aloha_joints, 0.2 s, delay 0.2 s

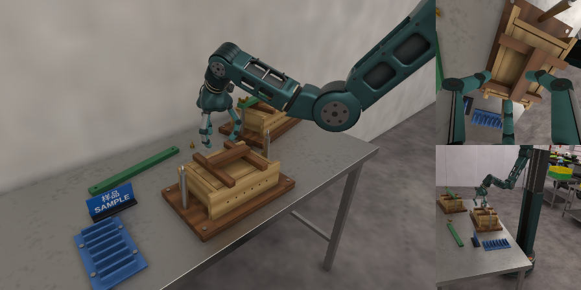R joints -17 28 86 -23 -82 -148, 565 101 187, -3 -2 -100, -95 32 2, 70, tips 0 -44 152, 37 22 152, -37 22 152. Torso joints 798. Base. Camera 88 621 573, 58 -64 -51, -75 -67 -2
[-0.293, 0.485, 1.498, -0.395, -1.431, -2.585, 0.47, 0.000, -0.044, 0.152, 0.037, 0.022, 0.152, -0.037, 0.022, 0.152, 0.798, 0.000, 0.000, 0.000]

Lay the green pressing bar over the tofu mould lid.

[-0.266, 0.461, 1.534, -0.286, -1.354, -2.730, 0.47, 0.000, -0.044, 0.153, 0.038, 0.022, 0.153, -0.037, 0.022, 0.152, 0.798, 0.000, 0.000, 0.000]
